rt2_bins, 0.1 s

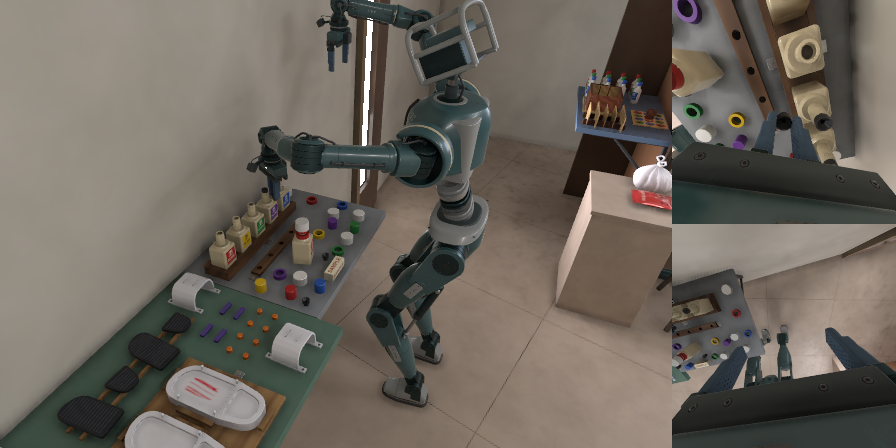R 505 -237 463, 0 0 -100, 0 -100 0, 110. L 517 242 158, 0 0 -100, 87 -49 0, 21. Base. Camera -225 1368 985, 34 -74 -58, -91 -42 1

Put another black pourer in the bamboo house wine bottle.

0 128 128 128 128 128 128 0 138 142 135 128 128 128 254 128 128 128
